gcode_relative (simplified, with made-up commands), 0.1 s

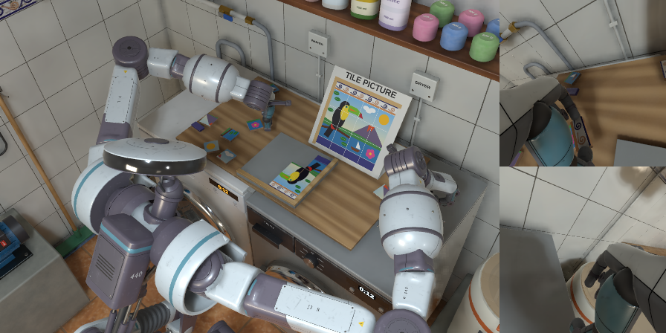R 704 -503 150, 1 -1 -100, 76 -65 1, 37, tips 23 18 142, 23 97 143, 9 54 93. L 754 179 71, 1 2 -100, -76 -64 -2, 30, tips 24 -23 135, 24 -92 135, 9 -55 78. Base. Camera -248 -791 1314, 46 51 -73, 68 -73 -8

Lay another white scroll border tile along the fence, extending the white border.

T1 G91 G1 X0.0 Y0.0 Z0.0 A0.0 B0.0 C0.0 S37.2
T2 G91 G1 X-11.5 Y-7.6 Z1.4 A0.0 B-0.1 C-7.3 S15.1
